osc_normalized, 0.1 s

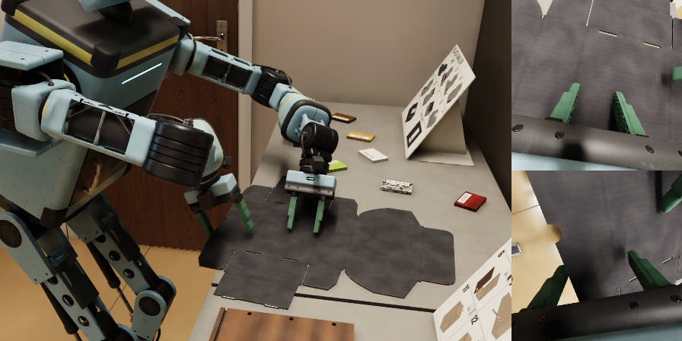R 370 -28 12, 42 1 -91, 91 4 42, 89. L 526 34 18, 2 -61 -79, -100 -4 0, 49. Base. Camera 762 -1033 669, -28 86 -43, 95 32 1

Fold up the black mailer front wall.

[0.000, 0.000, 0.000, 0.000, 0.000, 0.000, -0.61, 0.000, 0.000, 0.000, 0.000, 0.000, 0.000, 0.10, 0.000, 0.000, 0.000]
